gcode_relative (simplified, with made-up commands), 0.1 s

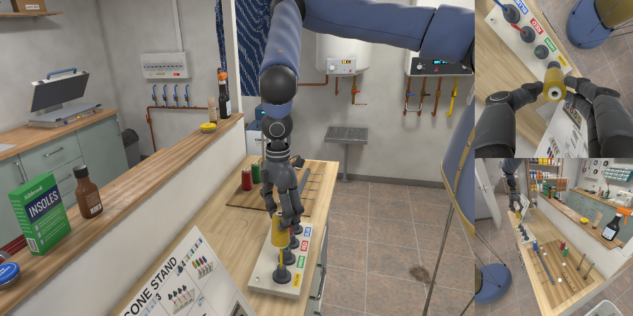R 565 47 1094, 0 -1 -100, -76 64 0, 33, tips 0 -29 177, 15 27 178, -15 26 178. Base. Camera 376 784 1600, 35 -85 -39, -94 -35 -7

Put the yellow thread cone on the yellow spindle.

G91 G1 X0.2 Y-0.2 Z-3.8 A0.0 B0.0 C0.0 S19.1
